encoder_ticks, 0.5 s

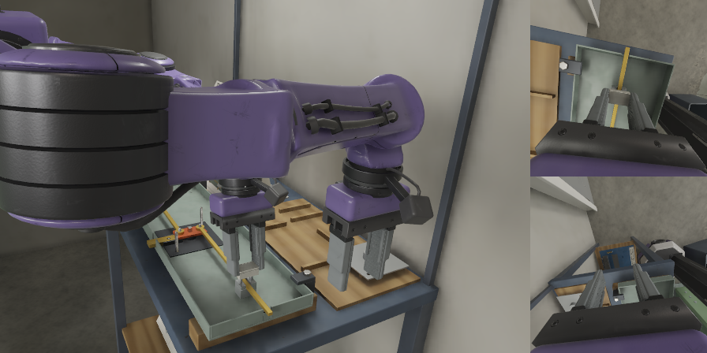R joints 146 83 30 108 63 101 81, 440 -434 174, 0 0 -100, -100 0 0, 51. L joints 82 -18 82 69 -70 -83 -159, 376 -245 93, 0 -21 -98, -100 0 0, 35. Torso joints 822. Base. Camera 92 -778 483, 47 80 -36, 87 -49 5
3706,2988,2390,3282,2767,3196,2970,51,2982,1842,2979,2827,1247,1107,240,35,822,0,0,2048

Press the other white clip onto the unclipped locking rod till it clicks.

3705,2987,2390,3281,2768,3195,2969,51,2968,1835,2966,2813,1235,1122,229,25,822,0,0,2048
